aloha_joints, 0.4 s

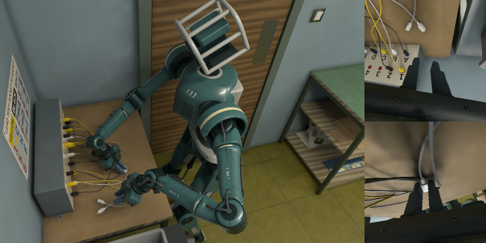R joints 45 6 -59 62 71 -98 -107, 398 5 18, -49 23 -84, -45 -89 1, 12. L joints 63 73 -86 129 36 -48 54, 452 233 163, 63 -23 -74, 34 94 -1, 22. Torso joints 460. Base. Camera 482 843 1176, -28 -65 -70, -94 32 8
[1.093, 1.269, -1.498, 2.248, 0.626, -0.831, 0.949, 0.20, 0.790, 0.106, -1.025, 1.088, 1.241, -1.705, -1.868, 0.11, 0.460, 0.000, 0.000, 0.000]

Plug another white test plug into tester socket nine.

[1.093, 1.270, -1.498, 2.249, 0.626, -0.831, 0.949, 0.20, 0.716, 0.272, -0.847, 1.405, 1.328, -1.722, -1.498, 0.00, 0.460, 0.000, 0.000, 0.000]
